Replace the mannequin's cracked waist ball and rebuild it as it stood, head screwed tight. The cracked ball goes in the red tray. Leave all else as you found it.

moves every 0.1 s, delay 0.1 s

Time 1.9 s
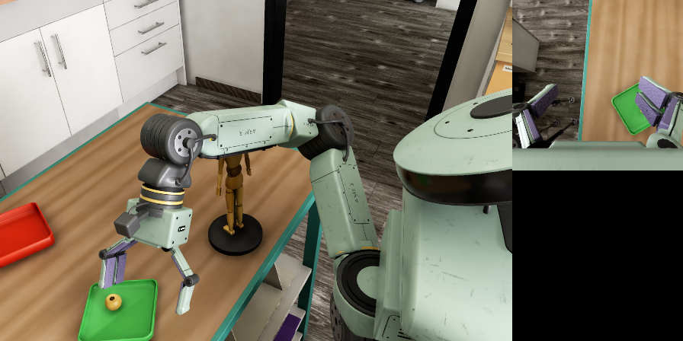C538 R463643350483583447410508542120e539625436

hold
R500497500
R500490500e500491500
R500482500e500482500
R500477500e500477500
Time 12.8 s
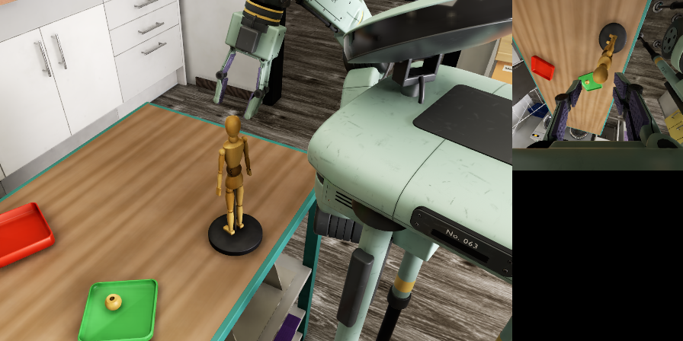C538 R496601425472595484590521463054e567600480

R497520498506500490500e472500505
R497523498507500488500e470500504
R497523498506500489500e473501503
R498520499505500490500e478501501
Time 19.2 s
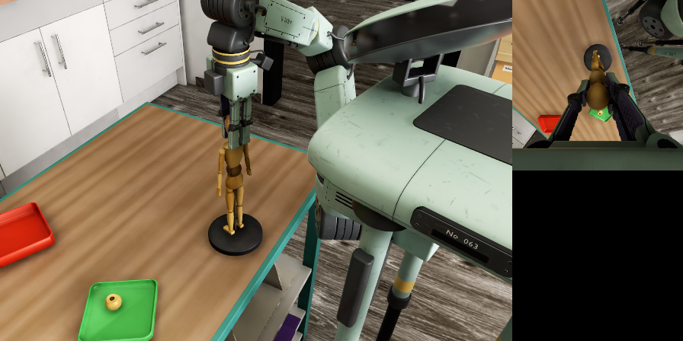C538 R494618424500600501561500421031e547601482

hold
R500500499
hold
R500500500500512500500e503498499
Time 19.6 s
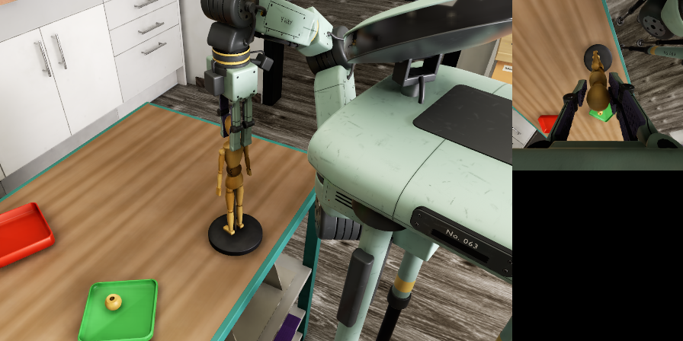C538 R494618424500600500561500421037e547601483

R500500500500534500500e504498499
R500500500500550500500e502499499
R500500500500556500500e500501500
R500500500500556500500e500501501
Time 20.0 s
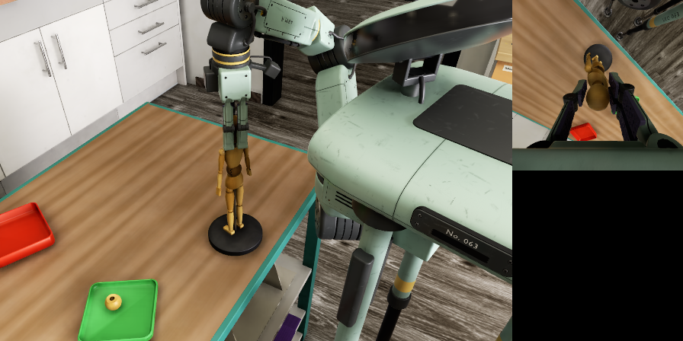C538 R494618424500600501501501400037e548600482

R501500500500556500500e500501501
R500500500500556500500e501501501
R500500500500556500500e501501501
R500500500500556500500e500500501
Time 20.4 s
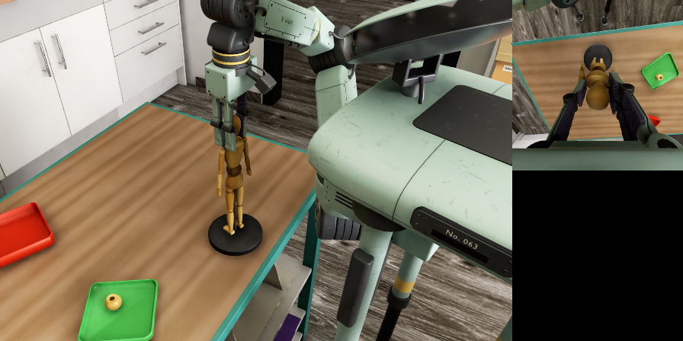C538 R494618424500600500427500432037e548600482

R500500500500556500500e500501501
R500500500500555500500e500501501
R500500500500555500500e500501500
R500500500500556501500e500500500
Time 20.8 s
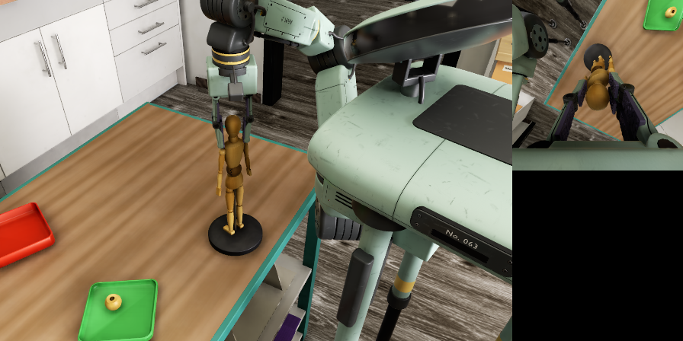C538 R494618424500600500400500508037e548601482

R500500500500556501500e500500500
R500500500500555500500e500500500
R500500500500556500500e499500500
R500500500500556500500e499500500
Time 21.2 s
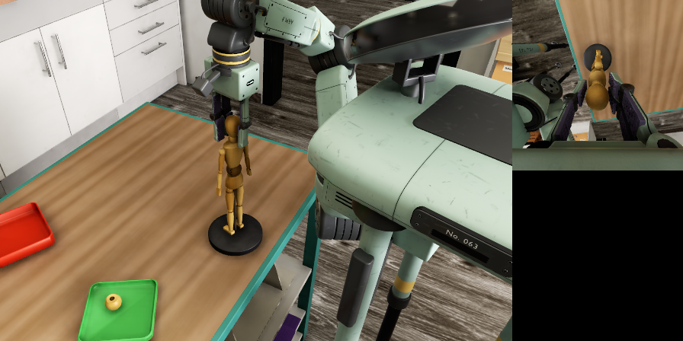C538 R494618424500600500430500572037e548601482

R500500500500556500500e499500500
R500501500500555500500e500500500
R500500500500555500500e500500500
R500500500500557500500e499500500
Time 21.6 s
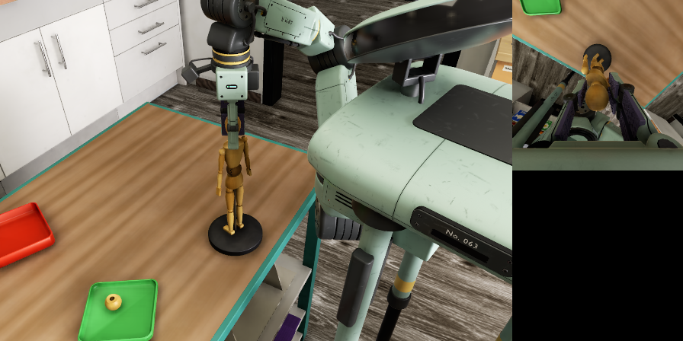C538 R494618424500600500506500600037e548601482

R500500500500556500500e499500500
R500500500500555500500e500500500
R500500500500556500500e500500500
R500500500500557500500e499500500
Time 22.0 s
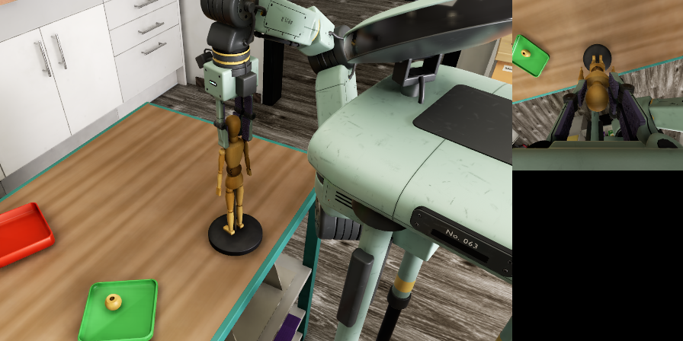C538 R494618424500600500584500554037e548600482

R500500500500555500500e499500500
R500500500500555500500e500500500
R500500500500555500500e500500500
R500500500500543500500e499500500
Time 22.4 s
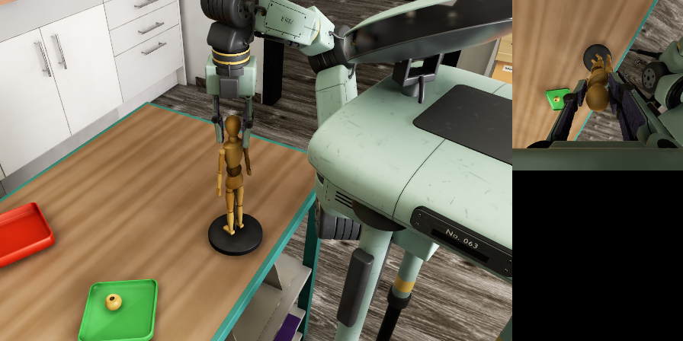C538 R494618424500600500597500474037e548600482

R500500500500521500500
hold
hold
R500500500500499500481
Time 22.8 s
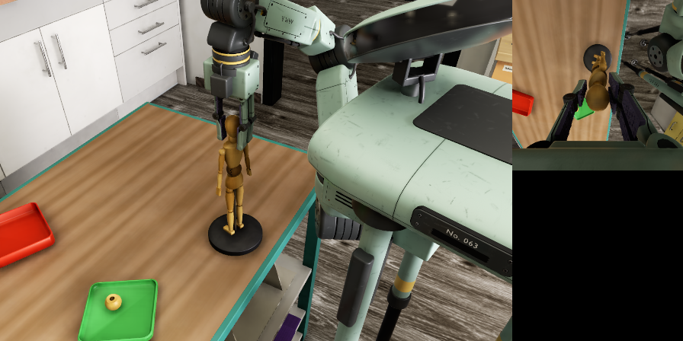C538 R494618424500600500590500456037e548600482

hold
R500500500500500500500
hold
hold
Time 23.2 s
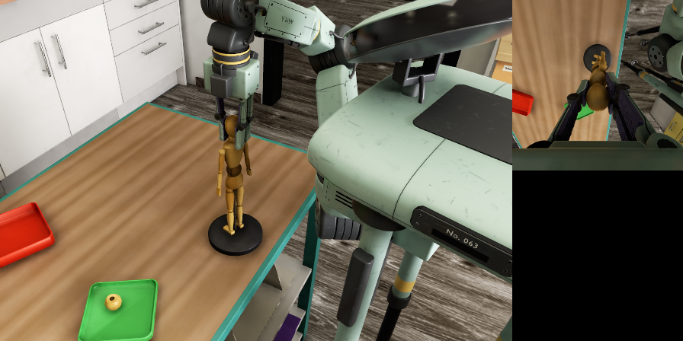C538 R494618424500600500590500457027e548600482

hold
hold
hold
R500500500500488500500e496503502
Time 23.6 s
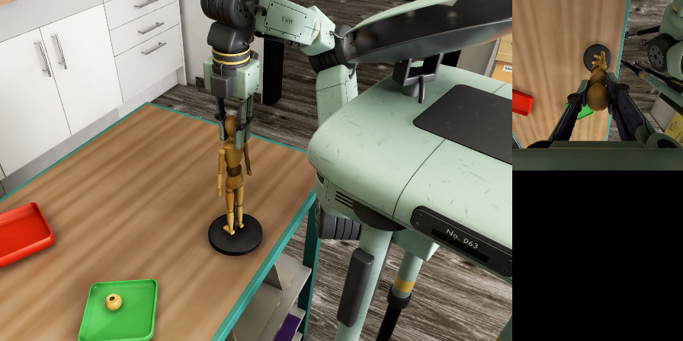C538 R494618424500600500590500457027e548600482

R500500500500466500500e495503502
R500500500500450500500e498501501
R500500500500444500500e499500500
R500500500500445500500e500500500
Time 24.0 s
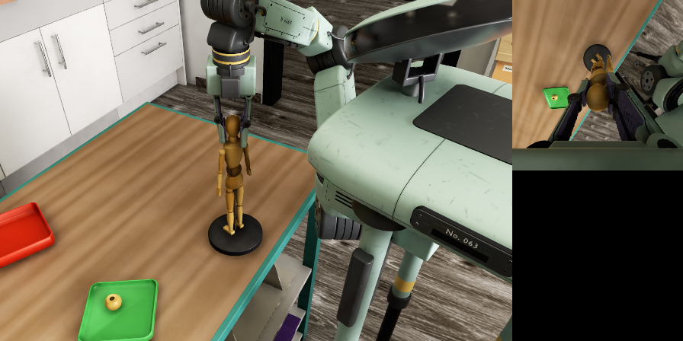C538 R494618424500600500600500509027e547601483

R500500500500444500500e500500500
R500500500500445500500e500500500
R500500500500445500500e500500500
R500500500500444500500e501500500
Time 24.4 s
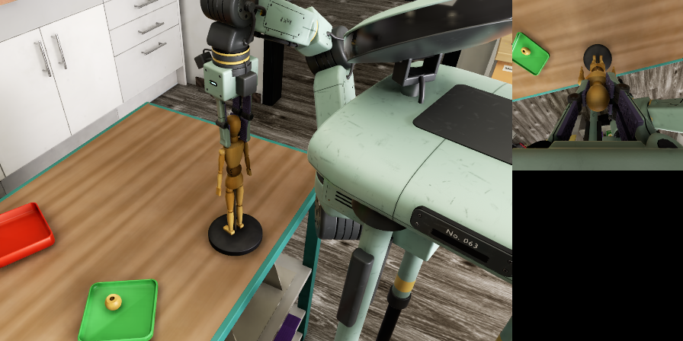C538 R494617424500600500552500586027e546601483

R501500500500444500500e501500500
R501500500500444500500e501500500
R501500500500444500500e501500500
R500501500500444500500e500500500
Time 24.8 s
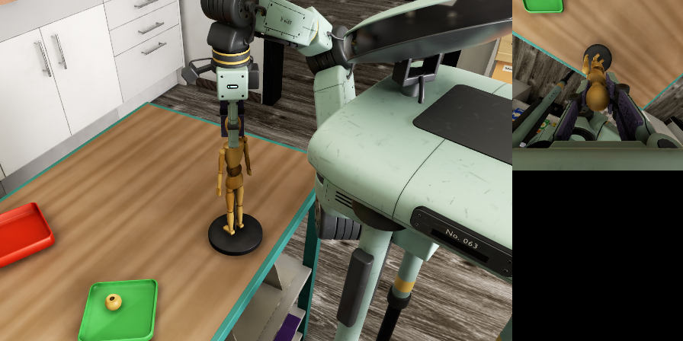C538 R494617424500600500482500598027e547601483

R500501500500444500500e500500500
R500501501500444500500e501500500
R501501501500444500500e501500500
R501501501500444500500e501501500
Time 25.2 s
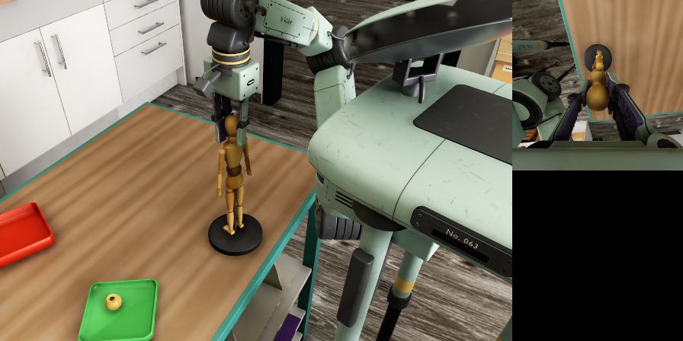C538 R494617424500600500410500544027e547601482

R500501501500444500500e500500500
R500501501500445500500e500500500
R500501501500445500500e500500500
R500501501500444500500e500500500
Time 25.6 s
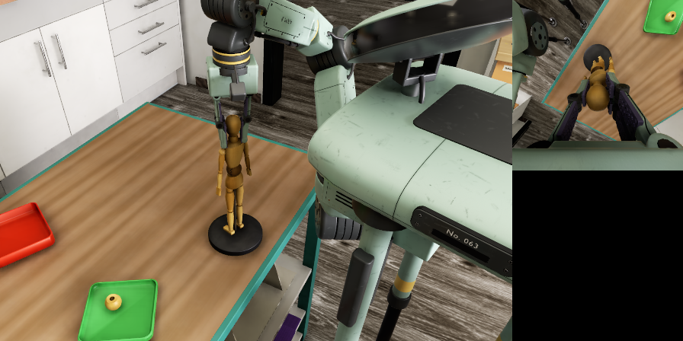C538 R494617424500600500404500472027e547601483

R500501501500444500500e500500500
R500501501500443500500e500500500
R500501501500444500500e500501500
R500501501500444500500e500500500
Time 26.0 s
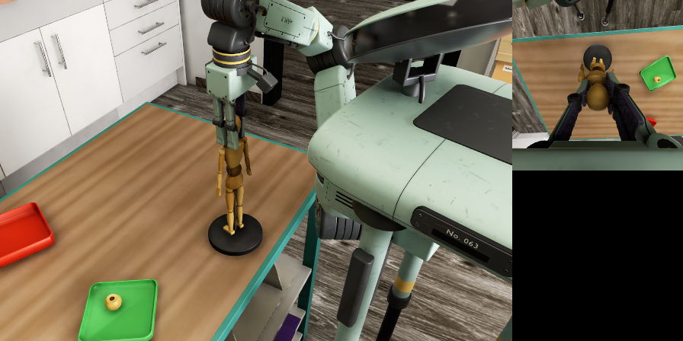C538 R494617424500600500466500406027e547601483

R499501501500445500500e500500500
R499501501500444500500e500500500
R499501500500445500500e500500500
R499501500500456500500e500500500
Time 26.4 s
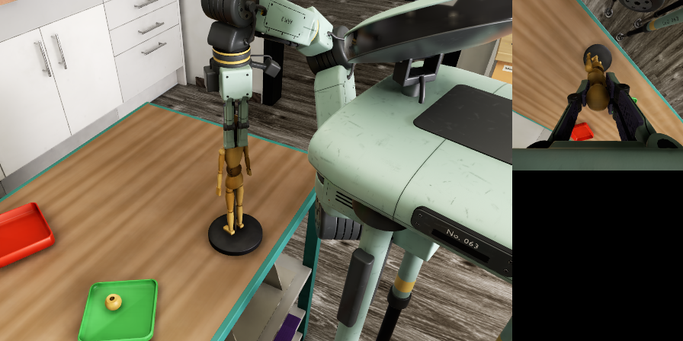C538 R494617424500600500536500407027e547601483

R500501500500478500500
hold
hold
R499501500500500500510
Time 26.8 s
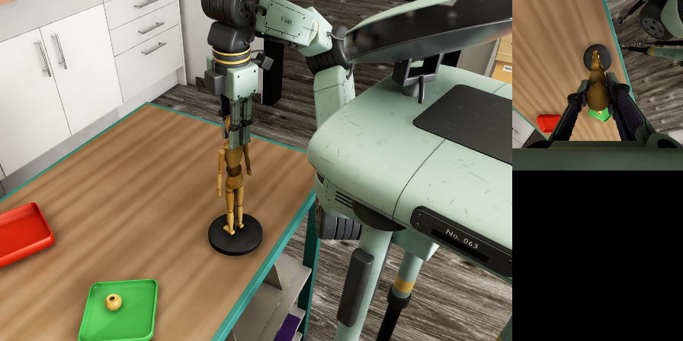C538 R494617424500600500562500421027e546601483

hold
hold
hold
R501500500500504500500
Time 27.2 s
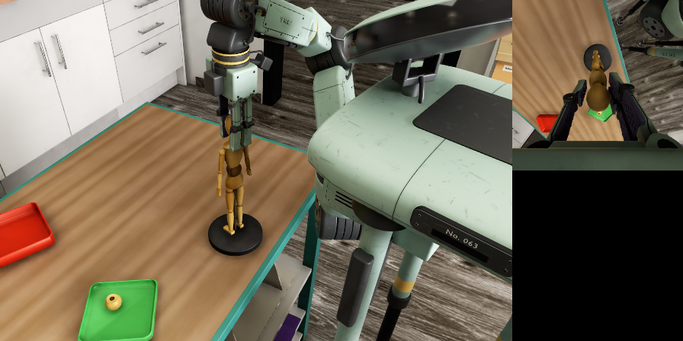C538 R494618424500600500562500422037e546601483

R500500500500524500500e506497498
R500500500500544500500e504498498
R500500500500554500500e501499499
R500500500500555500500e500500500
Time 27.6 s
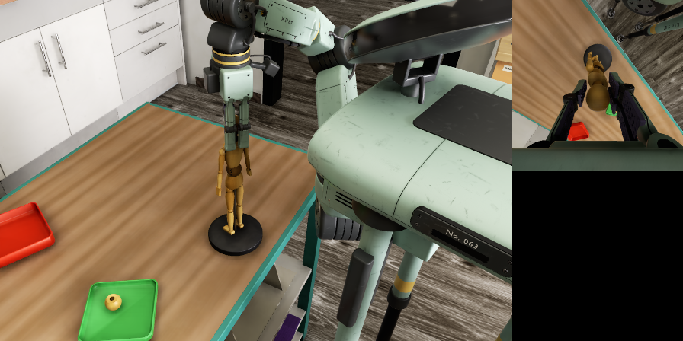C538 R494618424500600500513500401037e548601482

R500500500500556500500e500500500
R501500500500556500500e500500500
R500500500500556500500e500500501
R500500500500556500500e500501501
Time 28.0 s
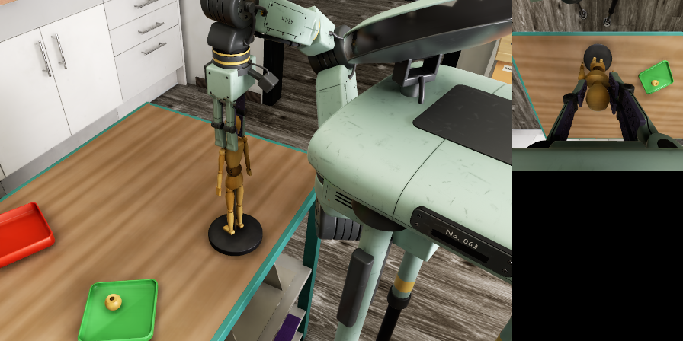C538 R494618424500600500444500417037e548600482

R500500500500557500500e500501500
R500500500500555500500e500501500
R500500500500555500500e500500501
R500500500500556500500e500500501
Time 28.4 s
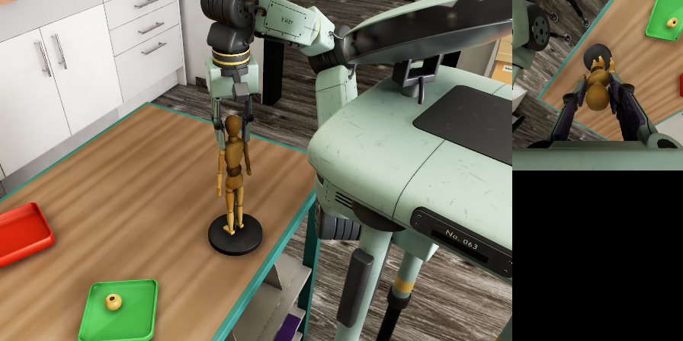C538 R494618424500600500400500496037e548600482

R500500500500557500500e500501501
R500500500500555500500e500501500
R500500500500555500500e500501500
R500500500500556500500e500500500
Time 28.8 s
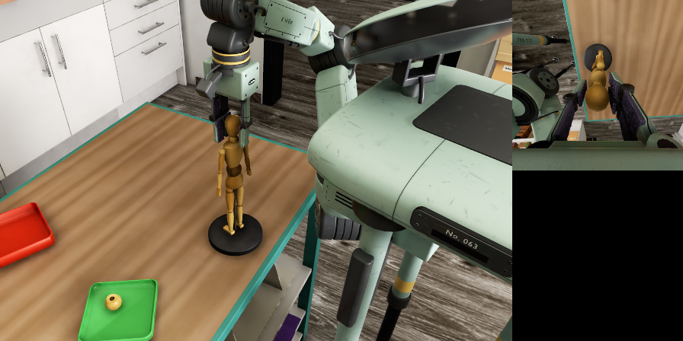C538 R494618424500600500423500564037e548601482

R500500500500556500500e499500501
R500500500500555500500e499500501
R500500500500555500500e499500500
R500500500500555500500e500500500
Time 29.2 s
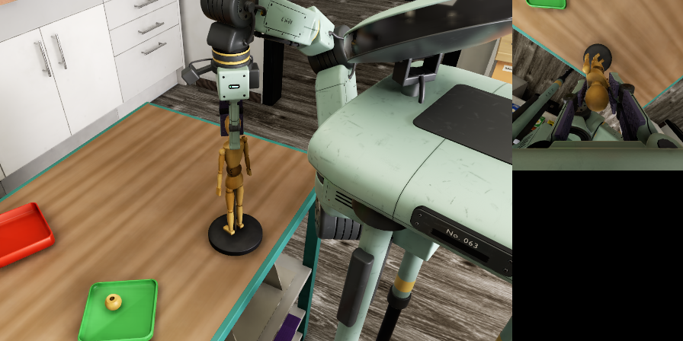C538 R494618424500600500506500600037e548601482

R500500500500555500500e500500500
R500500500501556500500e499500500
R500500500501556500500e499500500
R500500500500556500500e500500500
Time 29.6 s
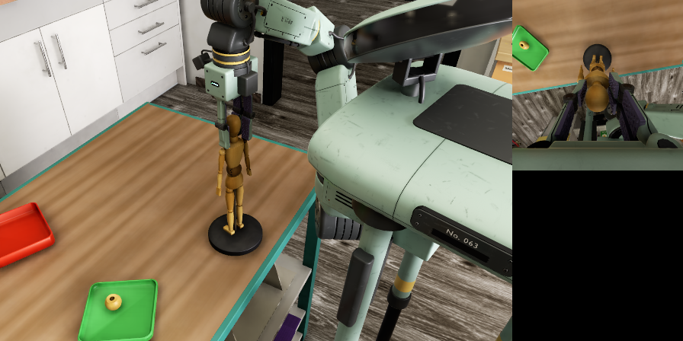C538 R494618424500600500571500570037e548601482

R500500500500555500500e500501500
R500500500500556500500e500501500
R500500500500555500500e500500500
R500500500500551500500e500500500
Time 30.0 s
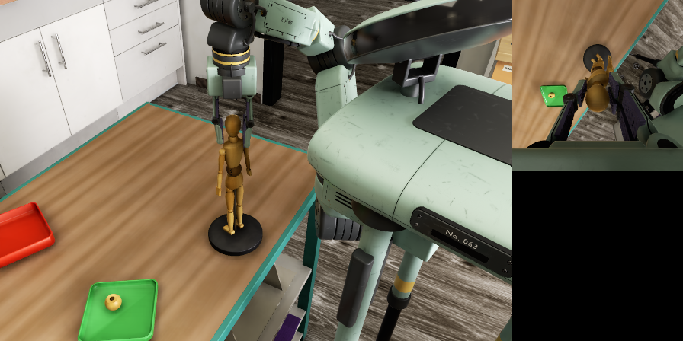C538 R494618424500600500599500485037e548601482

R500500500500533500500e499500500
hold
R500500500500502500500
R500500500500500500481
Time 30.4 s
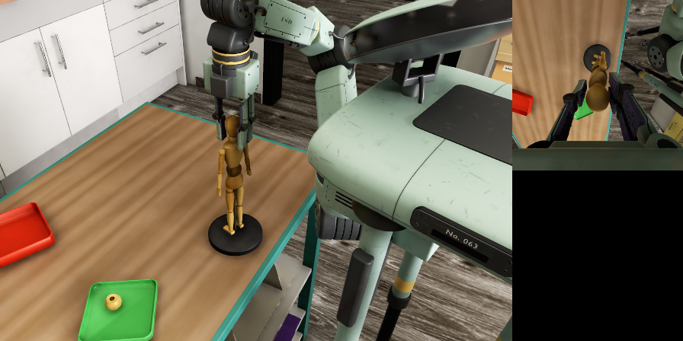C538 R494618424500600500590500457037e548601482

hold
hold
hold
hold
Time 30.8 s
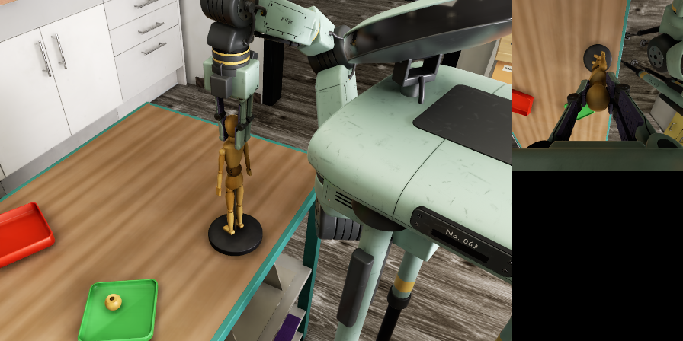C538 R494618424500600500590500457027e548600482

hold
hold
hold
R500500500500496500500
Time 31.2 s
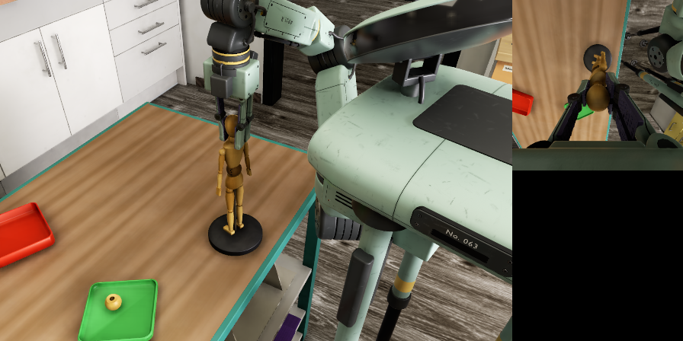C538 R494618424500600500590500457026e548600482

R500500500500478500500e497502502
R500500500500460500500e498501501
R500500500500451500500e500500500
R500500500500448500500e500500500
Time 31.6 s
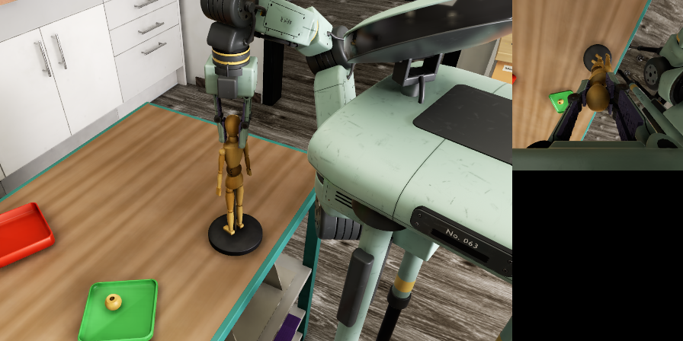C538 R494618424500600500600500496026e547601483

R500500500500448500500e500500500
R500500500500448500500e500500500
R500500500500449500500e501500500
R500500500500448500500e501500500
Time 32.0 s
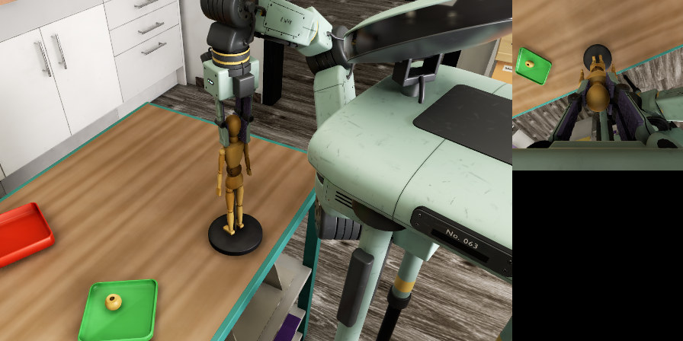C538 R494618424500600500567500574026e547601482

R500500500500449500500e501500500
R500500500500449500500e501500500
R500500500500449500500e501500500
R500499500500447500500e501500500
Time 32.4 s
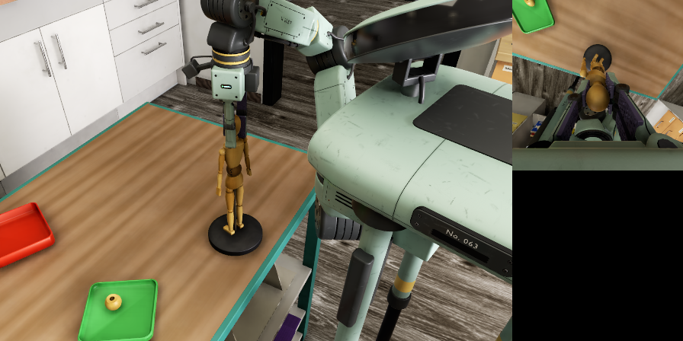C538 R494617424500600500497500600026e547601482

R501499500500447500500e501500500
R501499501500449500500e501499499
R500499501500448500500e501499499
R500499500500448500500e500498499
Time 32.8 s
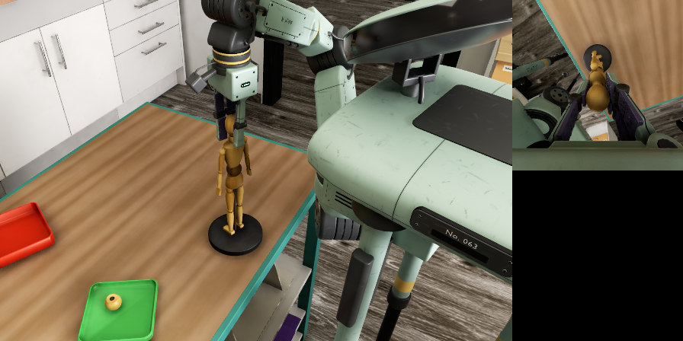C538 R494617424500600500428500569026e547601482

R500498500500448500500e500498499
R500498501500451500500e500499499
R500498501500470500500e500499499
R500498500500489500500
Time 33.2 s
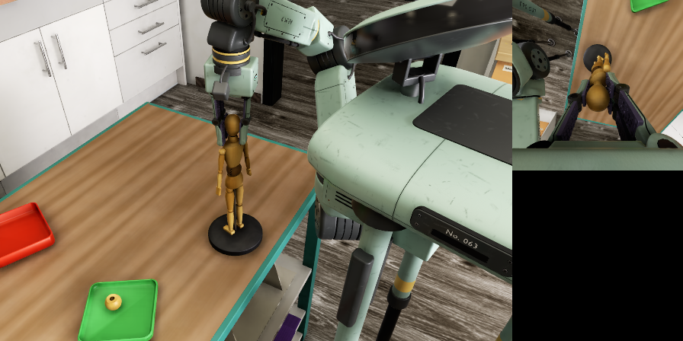C538 R494617424500600499401500512026e547601482

hold
hold
R501498500500477500500e500499499
R501498500500454500500e501499499
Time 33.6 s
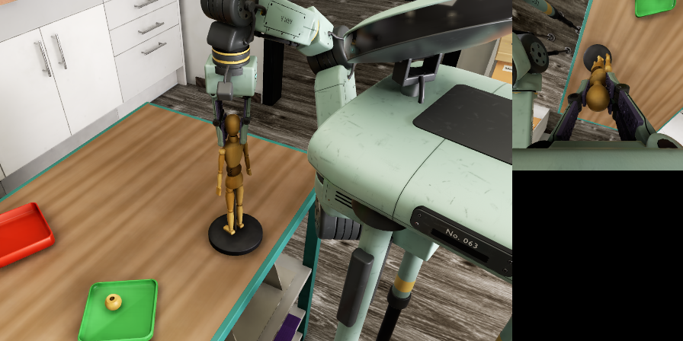C538 R494617424500600500400500506026e547601482

R500498500500445500500e500499499
R500498500500447500500e500499499
R500498500500467500500e500499499
R500498500500489500500
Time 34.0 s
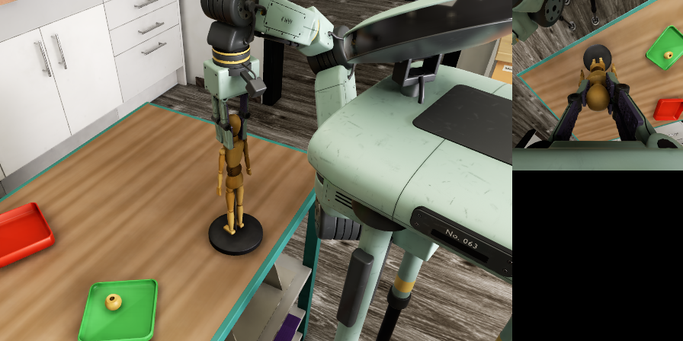C538 R494617424500600500423500437026e547601482

hold
hold
R500498500500477500500e501499499
R500498500500454500500e501499499
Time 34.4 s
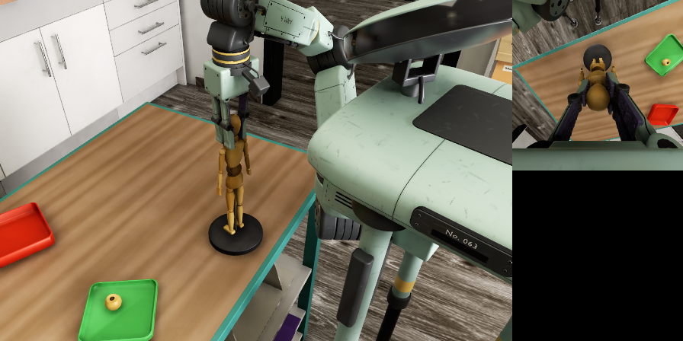C538 R494617424500600500428500430026e547601482

R500499500500445501500e500499500
R499501500500448500500e500500500
R500501500500467500500e500500500
R500500500
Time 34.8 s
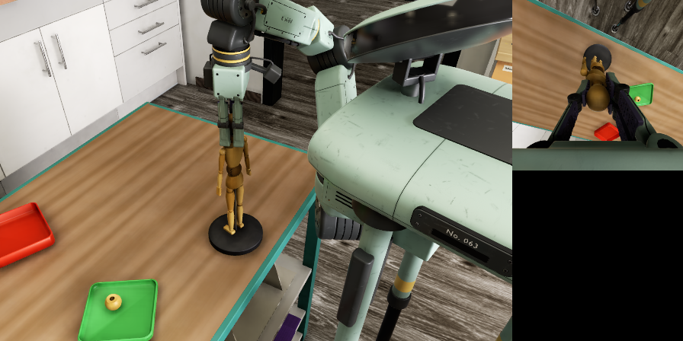C538 R494617424500600500495500400027e547601482

hold
hold
R500500500500500500513
hold
hold
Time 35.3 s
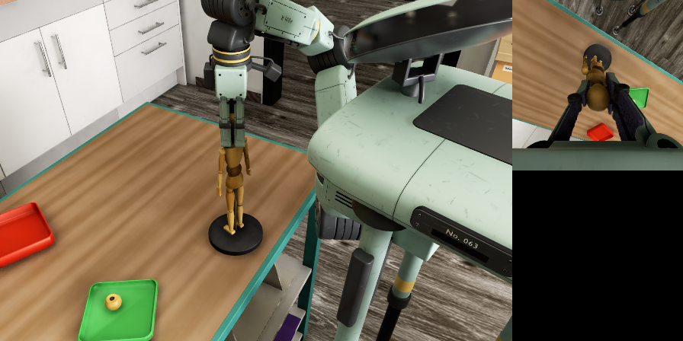C538 R494617424500600500499500400027e547601482

hold
hold
hold
R500500500500512500500e500499499
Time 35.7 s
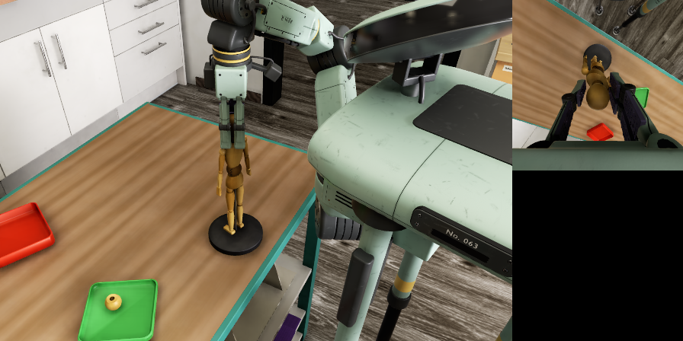C538 R494617424500600500499500400040e547601482

R500500500500532500500e500499499
R500501500500547500500e500500499
R500501500500552500500e500500500
R500501500500552500500e500500500
